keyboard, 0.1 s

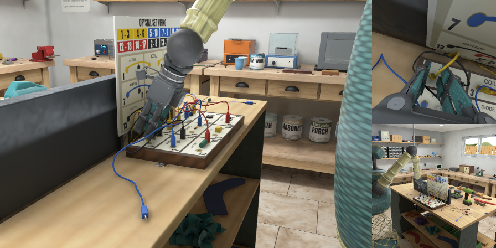R -95 266 893, -40 90 17, 36 -1 93, 24. Base. Camera 1219, 0 27 96, 100 -2 0

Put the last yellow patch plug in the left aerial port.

> a2 l1
